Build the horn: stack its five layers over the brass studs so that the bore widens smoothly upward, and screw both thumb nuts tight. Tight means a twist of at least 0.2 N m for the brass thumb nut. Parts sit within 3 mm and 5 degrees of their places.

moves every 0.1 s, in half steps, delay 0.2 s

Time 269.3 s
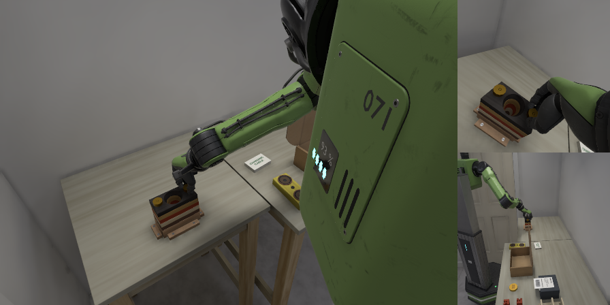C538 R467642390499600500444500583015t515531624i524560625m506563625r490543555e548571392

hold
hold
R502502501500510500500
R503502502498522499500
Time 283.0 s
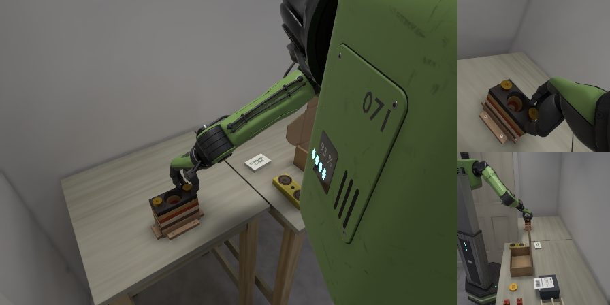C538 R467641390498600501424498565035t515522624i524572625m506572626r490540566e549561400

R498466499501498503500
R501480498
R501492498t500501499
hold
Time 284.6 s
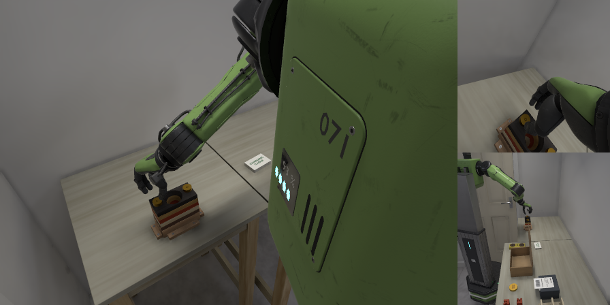C538 R445634377497600502416496554035t515522624i524572625m506572626r490540566e522552403

hold
R494502498
hold
hold
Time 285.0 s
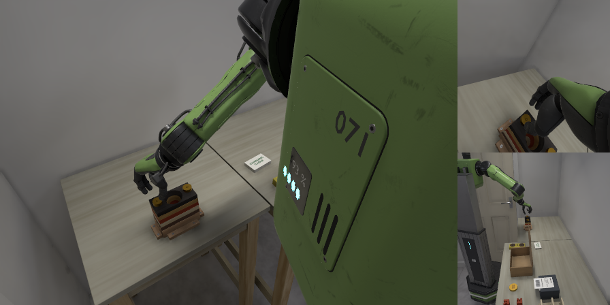C538 R448633378496600501416496554035t515522624i524572625m506572626r490540566e522551404

hold
hold
hold
R502504501499484497500
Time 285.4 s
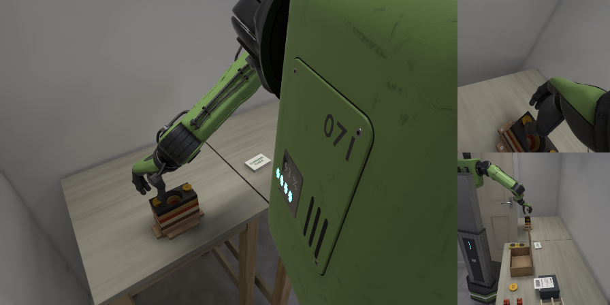C538 R447634377496600502416496554035t515522624i524572625m506572626r490540566e522551404

R505510503497466493500
R505516503498458492500
R502518501500458493500
R500520500499468497500
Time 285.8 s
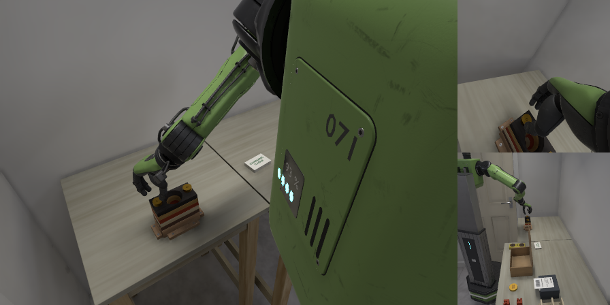C538 R448635378500600500408499539035t515522624i524572625m506572626r490540566e517543407

R501520498499480502500
R501518498
R500514500m500499500
R500510500499500502500t500504500i500497500m500497499
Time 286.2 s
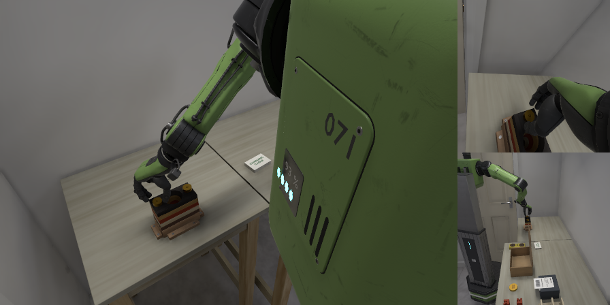C538 R448640378501600500402501519035t515522624i524572625m506572626r490540566e519545406

R498508499499500502500t500501500i500498500m500498500
Rt501505499i500497499m500497499r500500499
Rt500499500i500501500m500501500r500500501
Ri500501500m500501500
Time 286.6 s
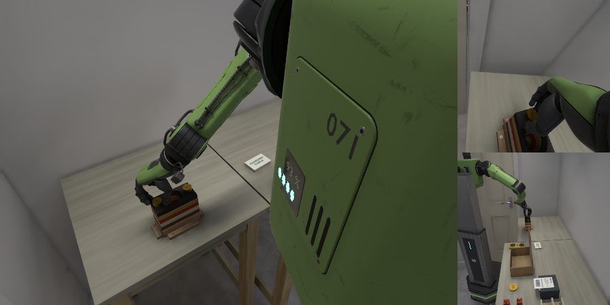C538 R448642378500600500402500519031t515524624i524570625m506570625r490540566e522548405

Rr500500501
hold
R502500501
R503502499t500503500i500497500m500496500
Rt500510500i500490500m500490500
Rt501507499i500497499m500497499r500500499
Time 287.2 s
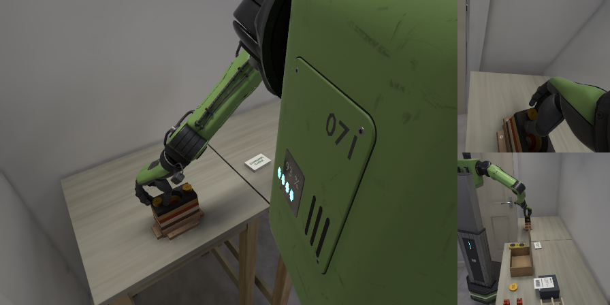C538 R448642378500600500402500519031t515524624i524570625m506570625r490540567e522548405

Rt502518495i499492498m500493497r500500497
Rt503526490i498489496m499488494
Rt502522492i499490497m499489496r500500497
Rt501516495i499493498m500492497r500500497
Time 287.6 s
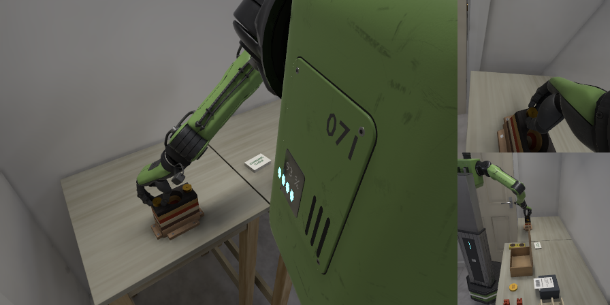C538 R449642378500600500402500519017t516532623i523563624m506564624r490540564e522548405

R500498500500508500500r500500497
R500498500500518500500r500500497
R500500500502528501500r500500497
R500500500502536501500
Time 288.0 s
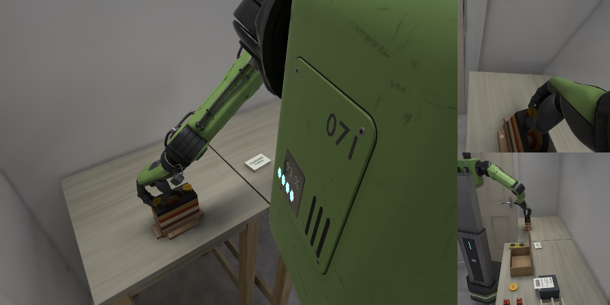C538 R449642378500600500403500525017t515532623i523563624m506564624r490540560e523550404

R500500500500540500500t502518494i499493498m499491497r500501497
R500500500500538500500t503516495i499494499
R499500502500530500500t504519493i498493498m499489496
R499500502500522500500t506522492i498491497m500487495r500501499
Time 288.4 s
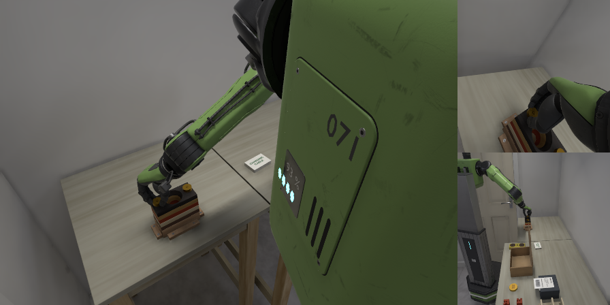C538 R449642378499600500414499551015t513533623i524562624m506565625r490541557e528560399

R501500503500512500500t507524490i498490496m500486494
R502500501500506500500t508524491r499502499
Rt509524491
hold
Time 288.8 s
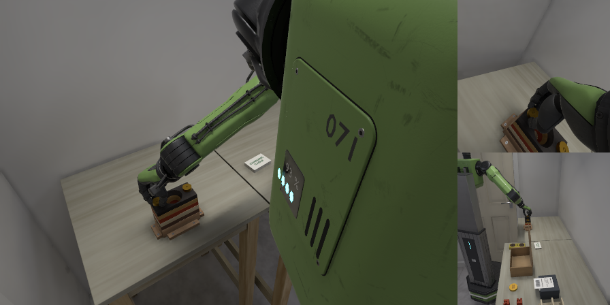C538 R448642378499600500420499560015t511533623i524561624m506565625r490543556e528563396

hold
R500500500500510500500
R499500502500522500500t510524490
R499500502500526500500
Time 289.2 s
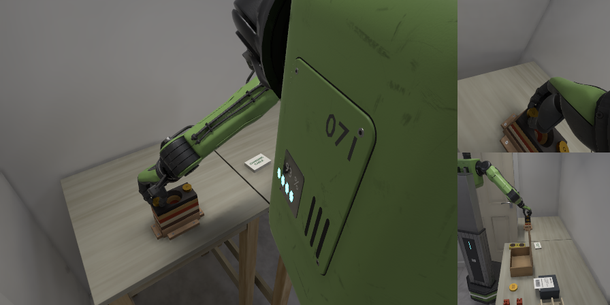C538 R448642378499600500422499562015t512533623i524561624m506565625r489544555e529565396

R500500500501524498500
R500500500501516498500
R500500500500506500500
R500500500t511524490
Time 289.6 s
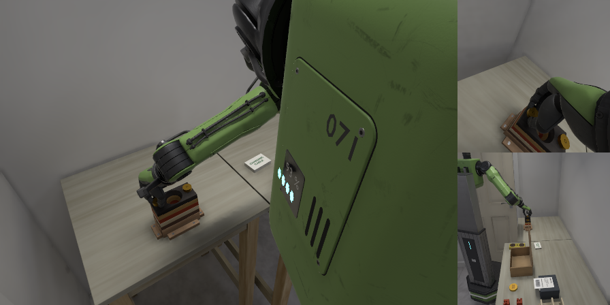C538 R448642378500600500433500574015t512533623i524561624m506565625r489544555e528570392

hold
hold
R500500500500506500500
R500500500500514500500
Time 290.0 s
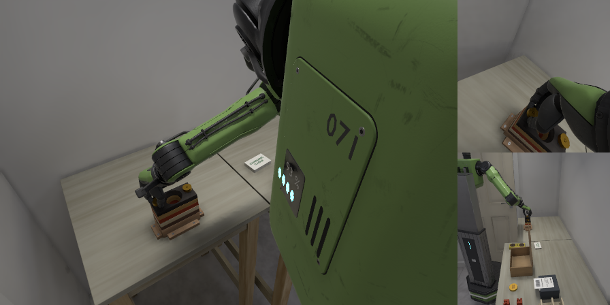C538 R448642378500600500433500574015t513533623i524562624m506565625r489544555e528570392

R499500502498522499500
R499500502498528499500t511524490i497489496
R500500500498524499500
R499500502500518500500
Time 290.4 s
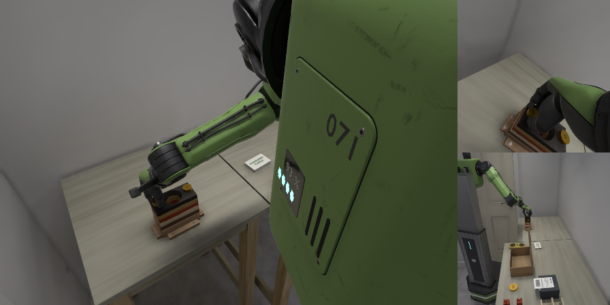C538 R448642378500600500444500583015t513533623i524562624m506565625r489544555e527574388

R499500502500510500500
R500500500t512525490
hold
R500500500500502500500
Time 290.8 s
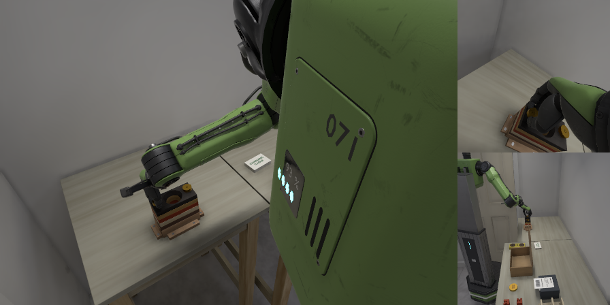C538 R448642378500600499451501587015t514532623i524562624m506565625r489544555e526576387

Rt509519493i498492497m500489495
Rt503507498i499497499m500496499
Rt499499500i500501500m500501500
Rt500498500i500502500m500502500
Rt501498500i500504500m500503500
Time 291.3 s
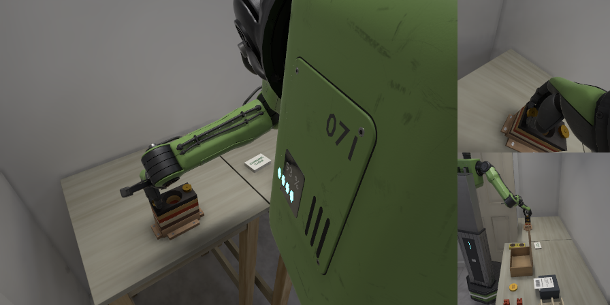C538 R448642378500600499451501587017t514531624i524562624m506565625r489544555e526576387

Rt501497500i500504500m500504500
R500500500t501492500i500509501m500505500r500498504
Rt501492500i500506501r500499505
Rt501495501r501499505
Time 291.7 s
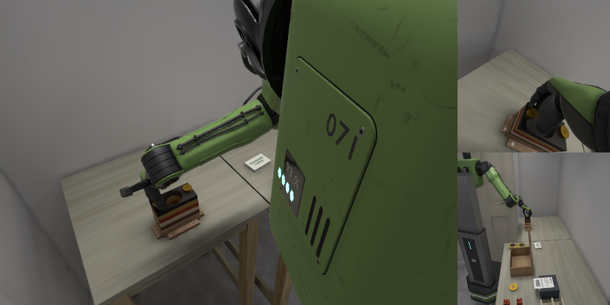C538 R448642378500600499451501587025t514527624i524566624m506569625r489543556e526576387

Ri499501500r501499505
Rr500499505
Rt500501500r500499504
hold
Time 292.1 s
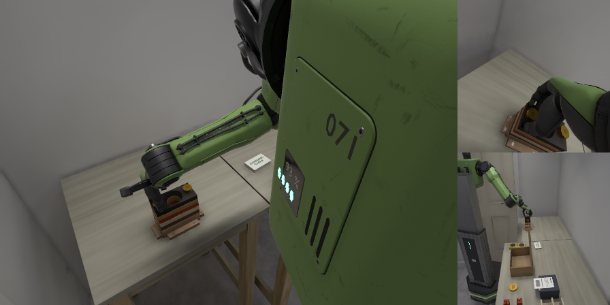C538 R448642378500600499451501587036t515521625i524572625m506572625r490541563e526576387

Rr500499501
hold
Rt500503500i500498500m500498500
R502500501t501507499
Rt500503500m500498500
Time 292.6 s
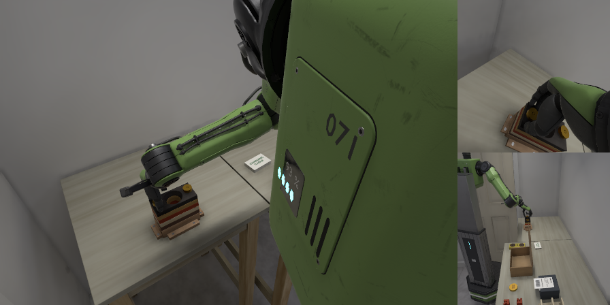C538 R448642378500600499451501587034t515522625i523572625m506572625r490540566e526576387

Rt500510500i500491500m500490500
Rt500504500i500498500m500498500
Rt501515496i499493499m500493498r500501498
Rt500504500i500496500m500495500r500500501
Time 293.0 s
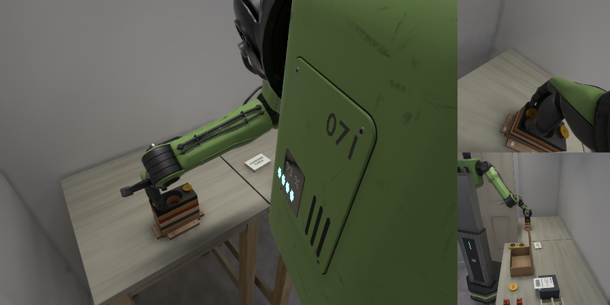C538 R448642378500600499451501587020t515530625i524565625m506565625r490540566e527576387

R500500500t500498501i500499501m500499501r500500501
Rt501509497i500497499m500497499r500500499
Rt503523492i499489497m500490496r500500497
R500500500500502500500t503524491i499488496m499489495
R500500500500510500500t503524491i498488496r500500497
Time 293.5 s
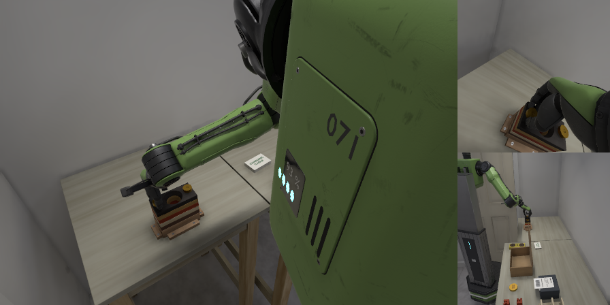C538 R448642378500600499451501587015t515533624i523563625m506562625r490540565e527576387

R497500501500520500500t503523491i498489496m499490496r500500497
R499500502498526499500
R500500500498524499500t506521492i498491497m500490496r500501497
R502500501500514500500t507519493i498493497m500491496
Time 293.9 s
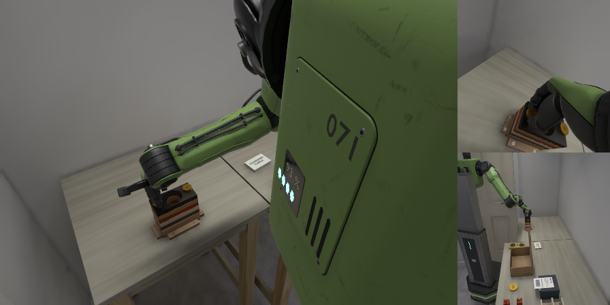C538 R448642378500600499460501592011t512535623i524561625m505561625r490540561e525579384

R502500501500506500500t508517494i498494498m500492497r500501497
Rt508516495m500493497r500501497
hold
R500500500500502500500i498493498r500501499
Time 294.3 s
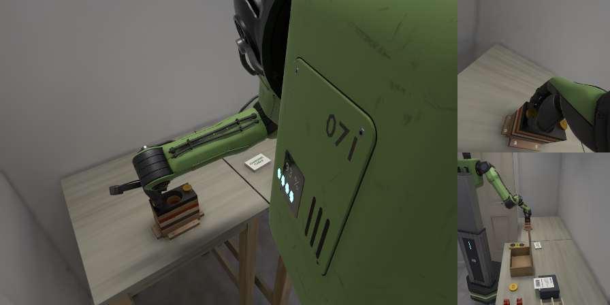C538 R448642378500600498469502595014t512533624i525562625m505562625r490542558e524580383

R498500499500512500500t508517495
R498500499500522500500t509518494
R498500499500528500500m500492497
R498500499500526500500
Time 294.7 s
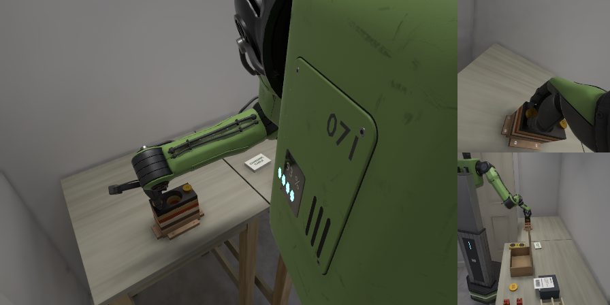C538 R448642378500600498474502597016t511531624i524563625m506563625r490543556e523582381

R498500499500516500500t511520493i498492497m500490496
Rt512521493i498491497
Rt513521493
Rt514522492m499489495
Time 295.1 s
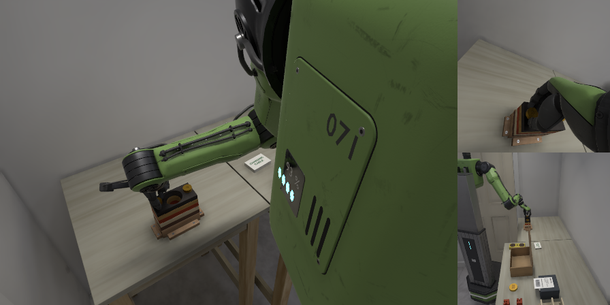C538 R448642378500600498489502599016t510532624i524562625m506564625r490543556e521584379

Rt511517495i498493498m499491497
Rt504506499i499498499m500497499
Rt500499500i500501500m500501500
Rt500498500i500502500m500502500
Rt501497500i500503500m500503500
